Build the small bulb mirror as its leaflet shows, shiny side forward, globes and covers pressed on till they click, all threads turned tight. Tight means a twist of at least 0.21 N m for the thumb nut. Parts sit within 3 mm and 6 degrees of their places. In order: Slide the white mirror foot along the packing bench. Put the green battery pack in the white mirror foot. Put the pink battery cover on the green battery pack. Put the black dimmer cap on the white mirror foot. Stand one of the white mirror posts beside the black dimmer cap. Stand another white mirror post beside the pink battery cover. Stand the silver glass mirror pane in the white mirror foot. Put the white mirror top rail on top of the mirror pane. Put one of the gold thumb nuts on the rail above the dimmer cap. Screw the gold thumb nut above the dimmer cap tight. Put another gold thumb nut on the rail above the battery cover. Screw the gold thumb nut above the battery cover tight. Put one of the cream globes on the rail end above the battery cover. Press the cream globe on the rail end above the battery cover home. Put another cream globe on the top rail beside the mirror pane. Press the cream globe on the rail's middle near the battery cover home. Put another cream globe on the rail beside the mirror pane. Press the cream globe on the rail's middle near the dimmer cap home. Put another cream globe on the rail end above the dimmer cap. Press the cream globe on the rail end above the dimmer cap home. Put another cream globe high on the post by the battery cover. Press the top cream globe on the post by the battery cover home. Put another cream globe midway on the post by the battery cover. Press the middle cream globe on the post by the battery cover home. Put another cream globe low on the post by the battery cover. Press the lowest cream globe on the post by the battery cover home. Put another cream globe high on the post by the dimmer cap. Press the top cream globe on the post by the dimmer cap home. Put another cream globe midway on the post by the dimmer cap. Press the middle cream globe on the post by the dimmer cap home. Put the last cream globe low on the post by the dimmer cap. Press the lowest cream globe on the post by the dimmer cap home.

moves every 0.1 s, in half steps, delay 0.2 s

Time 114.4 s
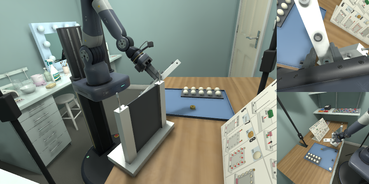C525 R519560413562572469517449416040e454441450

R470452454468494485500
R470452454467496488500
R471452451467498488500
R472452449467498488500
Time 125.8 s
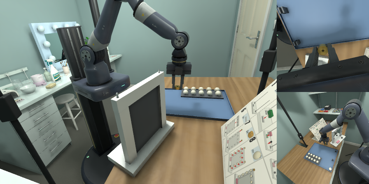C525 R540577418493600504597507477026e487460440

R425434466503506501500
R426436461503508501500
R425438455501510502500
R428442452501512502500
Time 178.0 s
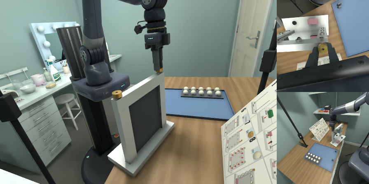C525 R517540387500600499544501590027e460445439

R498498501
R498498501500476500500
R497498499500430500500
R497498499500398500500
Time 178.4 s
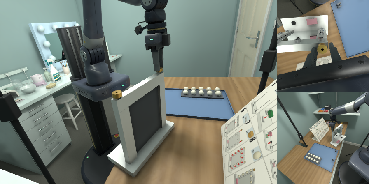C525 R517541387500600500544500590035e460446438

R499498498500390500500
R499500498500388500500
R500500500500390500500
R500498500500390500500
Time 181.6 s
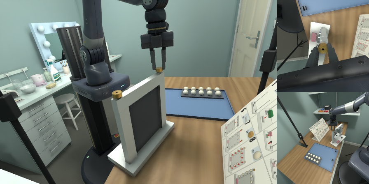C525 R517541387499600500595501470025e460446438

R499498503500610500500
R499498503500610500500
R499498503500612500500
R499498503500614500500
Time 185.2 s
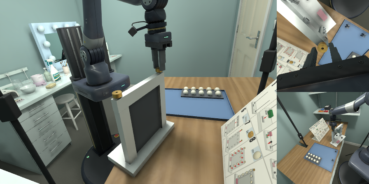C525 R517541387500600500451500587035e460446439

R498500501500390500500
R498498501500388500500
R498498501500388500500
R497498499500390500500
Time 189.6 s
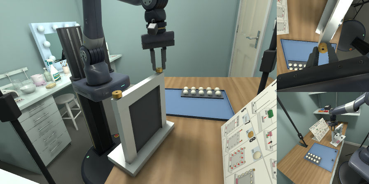C525 R517541387500600500400500506025e460446438

R502498504501610497500
R502498504499612498500
R502498504499610498500
R502498504499610498500
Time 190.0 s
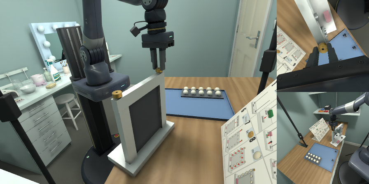C525 R517541387499600500438499578025e460446438

R502498504499610498500
R501498502499602498500
R501498502499564498500
hold
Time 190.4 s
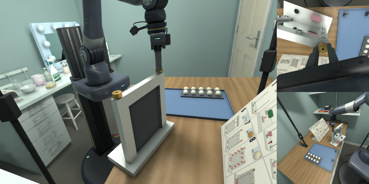C525 R517541387499600500518500598025e460446438

hold
hold
R501498502500500500510
hold
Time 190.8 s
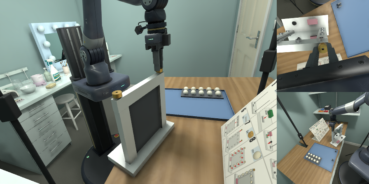C525 R517541387499600500545501589025e460446438

hold
hold
R498500501499474498500
R498500501499430498500
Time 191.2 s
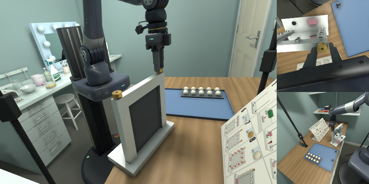C525 R517541387499600500545501589035e460446438

R498498501500400500500
R498498501500388500500
R498500501500388500500
R497500499500390500500
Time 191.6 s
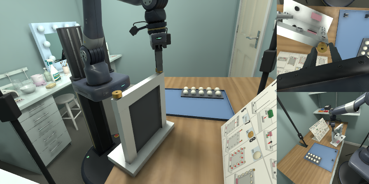C525 R517541387500600500490500600035e460446439

R497498499500388500500
R498498501500388500500
R498498501500390500500
R498500501500388500500
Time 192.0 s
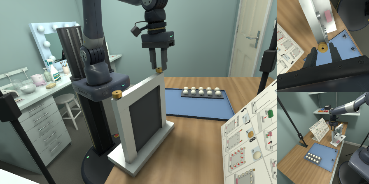C525 R517541387500600500419500559035e460446438

R498500501500390500500
R498498501500388500500
R498498501500388500500
R498498501498388501500
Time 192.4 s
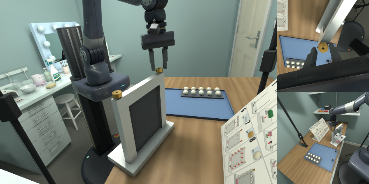C525 R517541387500600501402500479035e460446438

R498498501498390501500
R498500501500390500500
R497500499500392500500
R497498499500390500500
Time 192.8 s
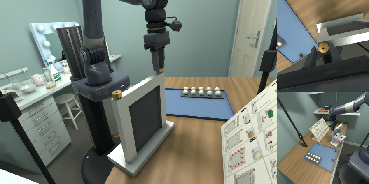C525 R517541387500600500452500412035e460446438

R498498501500390500500
R498498501500388500500
R498500501500390500500
R500500500500388500500
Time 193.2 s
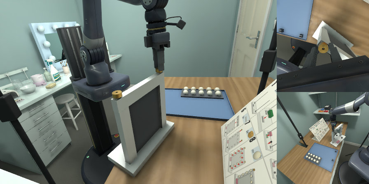C525 R517541387500600501533501406035e460446438

R500498500498388501500
R498498501498390501500
R498498501500390500500
R497498499500392500500
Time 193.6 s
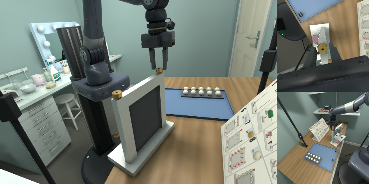C525 R517541387499600500593501463035e460446438

R497500499500416500500
R498500501500458500500
R498498501500490500465
hold
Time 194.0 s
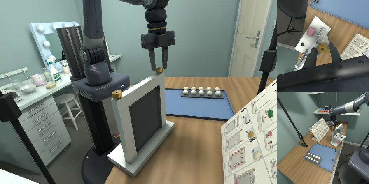C525 R517541387499600500595501530035e460446438

hold
hold
hold
hold
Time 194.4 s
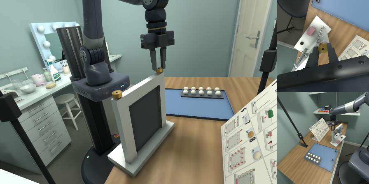C525 R517541387499600500595501532025e460446438

R500500500499526498500
R501500502499570498500
R501500502501600497500
R501500502501610497500
R500500500500612500500
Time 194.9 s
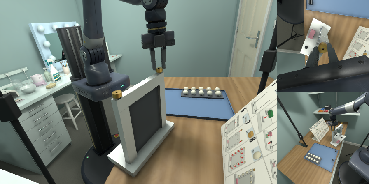C525 R517541387499600500600501498025e460446439

R500500500500612500500
R500500500500612500500
R499500503499612498500
R499500503499612498500
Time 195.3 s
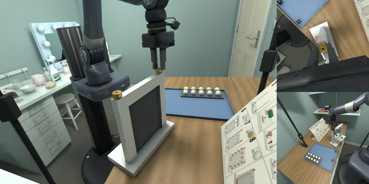C525 R517541387499600500565501424025e460446438

R499500503502610499500
R499500503502612499500
R499500503502612499500
R499500503502612499500
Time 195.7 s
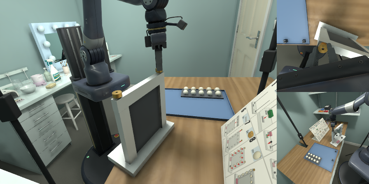C525 R517541387499600500486500401025e460446438

R499500503501612497500
R499500503501610497500
R500500504502612499500
R500500504502612499500
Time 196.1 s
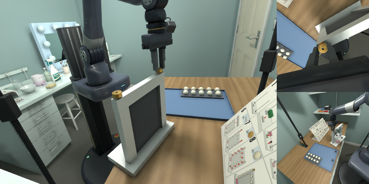C525 R517541387500600500417500445025e460446438

R500500504502610499500
R500500504502612499500
R502500504499612498500
R502500504499612498500
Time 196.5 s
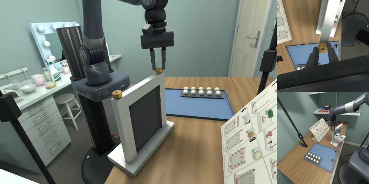C525 R517541387500600500403500526025e460446438

R502500504501612497500
R502500504501612497500
R502500504501612497500
R502500504499612498500
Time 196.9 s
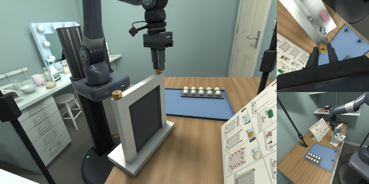C525 R517541387500600500456500590025e460446438

R501500502499612498500
R501500502500586500500
R501498502500540500500
hold
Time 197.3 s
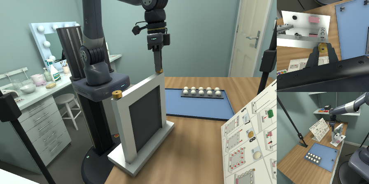C525 R517541387499600500536501593025e460446438

hold
R501498502499500498510
hold
hold
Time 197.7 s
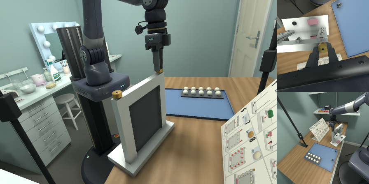C525 R517541387499600500545501589026e460446438

R498500501
R498500501500492500500
R498500501500452500500
R498498501500410500500
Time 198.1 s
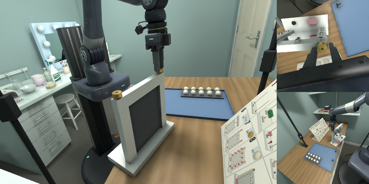C525 R517541387500600499544501590035e460446439

R497498499500394500500
R497498499500390500500
R498500501500388500500
R498500501500388500500
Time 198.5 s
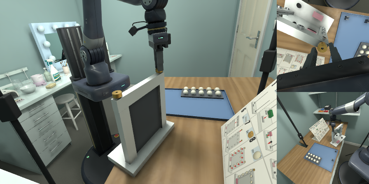C525 R517541387500600500481500598035e460446439

R498498501500388500500
R498498501500388500500
R498498501500388500500
R498500501500390500500
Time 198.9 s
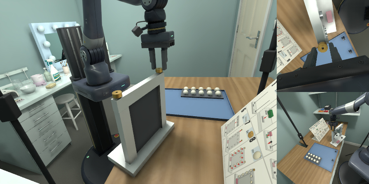C525 R517541387500600500413500550035e460446439

R498500501500390500500
R498498501500390500500
R497498499500388500500
R497498499498388501500
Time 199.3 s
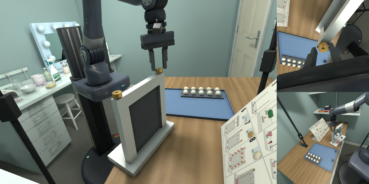C525 R517541387500600501405501469035e460446438

R500500500498388501500
R499500503500390500500
R498498501500390500500
R497498499500390500500
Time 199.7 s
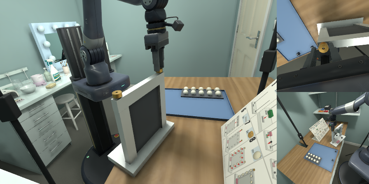C525 R517541387500600500461500408035e460446438

R497498499500388500500
R498500501500390500500
R498498501498390501500
R498498501498390501500
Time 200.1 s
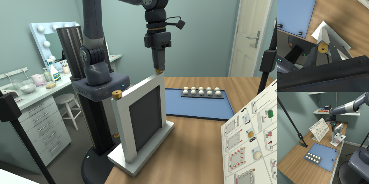C525 R517541387500600501543501410035e460446438

R498498501500388500500
R498500501500388500500
R497500499500388500500
R498498501500396500500
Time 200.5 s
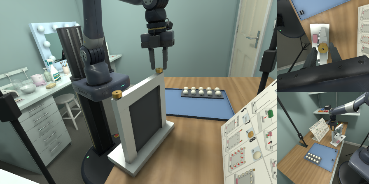C525 R517541387499600500596501472035e460446438

R498498501500438500500
R498498501500478500465
hold
hold
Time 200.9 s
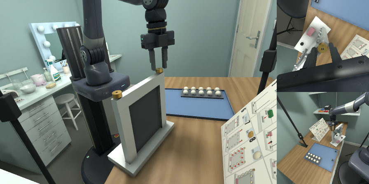C525 R517541387499600500595501531035e460446438

hold
R500500500499508498500
R500500500499550498500
R500500500500592500500
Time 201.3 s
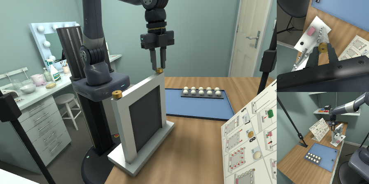C525 R517540387499600500595501531025e460446438

R500500500500610500500
R500500500500614500500
R500500500500614500500
R500500500499614498500
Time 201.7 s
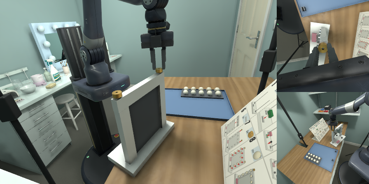C525 R517541387499600500593501464025e460446438

R498500501499614498500
R498500501500616500500
R498500501502614499500
R499500503500614500500
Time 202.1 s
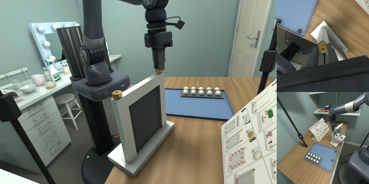C525 R517541387499600500533500406025e460446438

R499500503500614500500
R499498503502614499500
R499498503501616497500
R499498503499616498500
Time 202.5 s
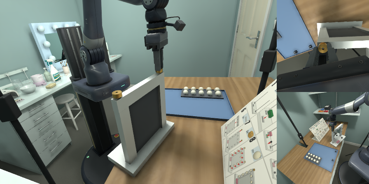C525 R517541387499600500449500414025e460446438

R500498504500614500500
R500498504502614499500
R500498504502614499500
R500498504501616497500
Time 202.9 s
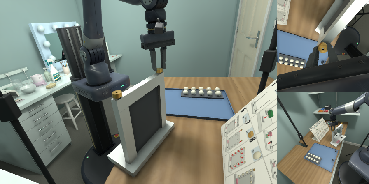C525 R517541387499600500401499484025e460446438

R502498504499616498500
R502498504500616500500
R502498504501616497500
R502498504501608497500
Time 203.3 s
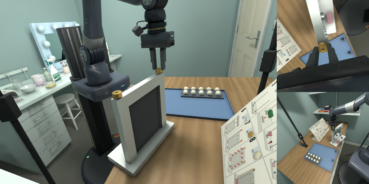C525 R517541387499600500424500565025e460446438

R498498501500568500500
hold
R496498502500506500500
hold
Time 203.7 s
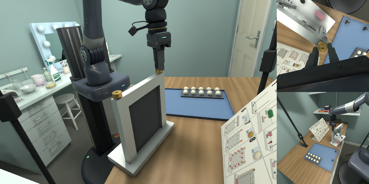C525 R518541387500600500476500597027e460446439

hold
R496498502500500500510
R496498502500500500508
hold
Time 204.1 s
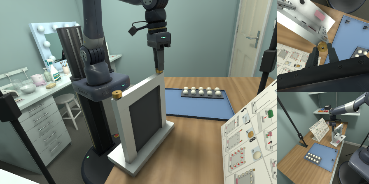C525 R517541387500600500477500597027e460446439

hold
R498500501500496500500
R497506499500474500500
R497510499500452500500
R497510497500448500500
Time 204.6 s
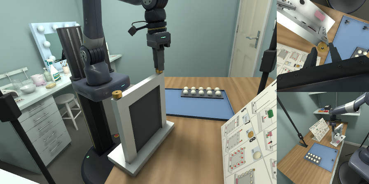C525 R517541387500600500476500597035e460446439

R497508499500456500500
R497504499500476500500
R498500501500492500465
hold
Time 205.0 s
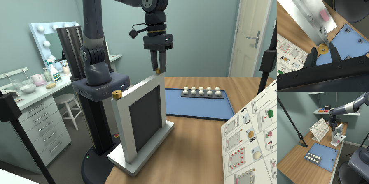C525 R517543387500600500444500583035e460446438

hold
hold
hold
hold
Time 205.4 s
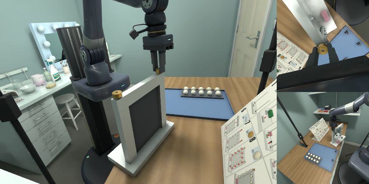C525 R517543387500600500441500581026e461446438

R498500501500540500500
R498500501500574500500
R498500501499556498500
R497500499499520498500
hold
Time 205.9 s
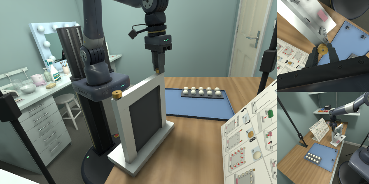C525 R517543387499600500465500594028e461446438

hold
R497498499500500500511
hold
hold
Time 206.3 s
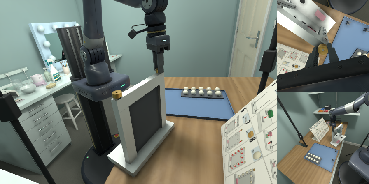C525 R517543387500600500473500596027e460446438

R498500501
hold
hold
R498478501
R498444501
